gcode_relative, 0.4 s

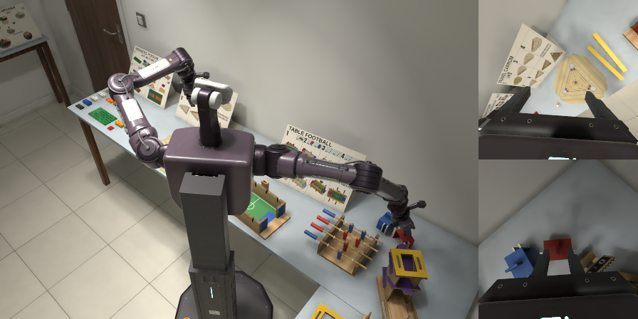R 163 -793 109, 13 -41 -90, -95 -31 0, 34. L 628 198 431, 42 -2 -91, -90 -5 -42, 110. Base. Camera -909 -235 1446, 73 10 -68, 12 -99 -2

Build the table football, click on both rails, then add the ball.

T1 G91 G1 X4.6 Y-11.0 Z-24.6 A0.0 B-0.2 C0.0 S33.8
T2 G91 G1 X0.3 Y-0.3 Z-0.1
